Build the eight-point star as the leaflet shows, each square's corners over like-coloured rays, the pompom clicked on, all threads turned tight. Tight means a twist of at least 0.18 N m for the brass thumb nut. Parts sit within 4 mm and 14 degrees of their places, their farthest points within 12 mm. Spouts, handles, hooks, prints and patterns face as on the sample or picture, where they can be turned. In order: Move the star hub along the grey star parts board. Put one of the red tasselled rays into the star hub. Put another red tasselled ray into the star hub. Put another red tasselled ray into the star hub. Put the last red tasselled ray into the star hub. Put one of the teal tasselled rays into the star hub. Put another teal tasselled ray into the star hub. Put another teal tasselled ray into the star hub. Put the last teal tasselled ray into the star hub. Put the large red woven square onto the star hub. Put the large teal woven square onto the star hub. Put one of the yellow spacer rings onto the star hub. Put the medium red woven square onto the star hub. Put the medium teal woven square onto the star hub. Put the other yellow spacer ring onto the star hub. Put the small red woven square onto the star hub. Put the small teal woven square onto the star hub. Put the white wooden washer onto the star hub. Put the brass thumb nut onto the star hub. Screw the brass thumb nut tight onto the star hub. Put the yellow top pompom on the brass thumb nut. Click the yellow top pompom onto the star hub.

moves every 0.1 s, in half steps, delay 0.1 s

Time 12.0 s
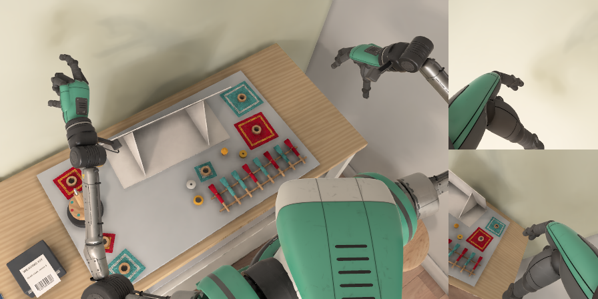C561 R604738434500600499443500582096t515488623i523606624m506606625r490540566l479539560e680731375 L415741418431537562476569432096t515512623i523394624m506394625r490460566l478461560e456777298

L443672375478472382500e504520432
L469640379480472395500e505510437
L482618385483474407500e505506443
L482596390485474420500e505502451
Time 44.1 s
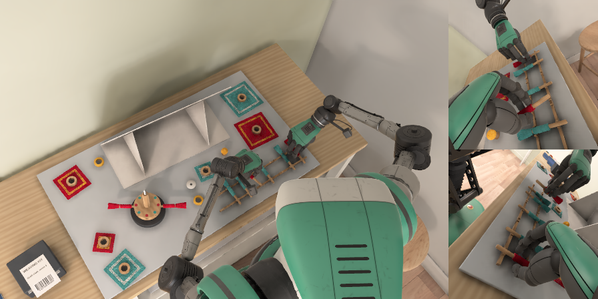C561 R595858444490599493418488444016t516530625i524561626m506562625r490540566l479539560e655770404 L551843414510599504429511431008t515466625i524443625m506443626r490457556l478458551e497808319

Rt499505500i500498500m500495500
Rt500504499i500497499m500498499
Rt501510497i499494498m500496498r500501498l500500498
Rt501516494i498491497m499493496r500500497l501500497
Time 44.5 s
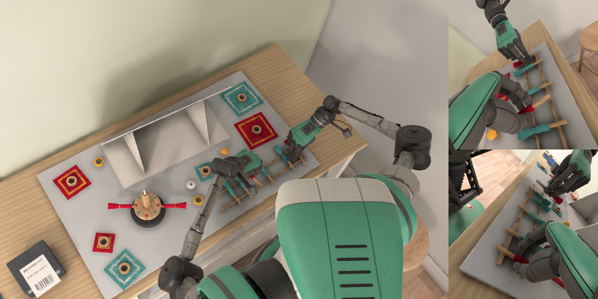C561 R595857444490599493418488444010t515533625i524559626m506558626r490540566l479539560e655770404 L551843414510599504429511431008t515466625i524443625m506443626r490457556l478458551e497808319

Rt502518493i498490496m499492496r500500497
R500498500t502518494i498489496m499491496r500500497l501501497 L498498499500498500500
R500486500r500500497 L494498494498494499500
R498468499i498489496r500500497l500500498 L483496488498486499500
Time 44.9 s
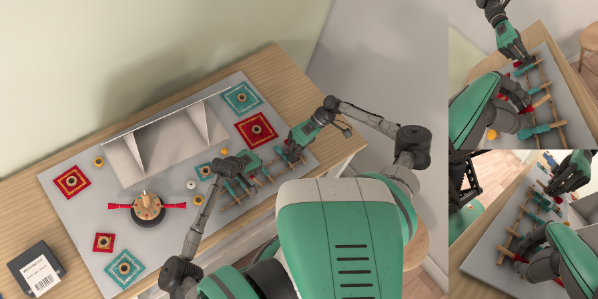C561 R595857444491599493418488444008t515535624i524558626m506558625r490540563l479539557e655770404 L551843414510599504429511431008t515466625i524443625m506443626r490457556l478458551e497808319

R492442498r500500497l500500498 L467492477494474498500
R480426492500502500500 L452488466492460498500
R449432482499506502500t502518493r500501497l500501498 L437486455489448496500
R419450472499510502500 L428482450489442496500
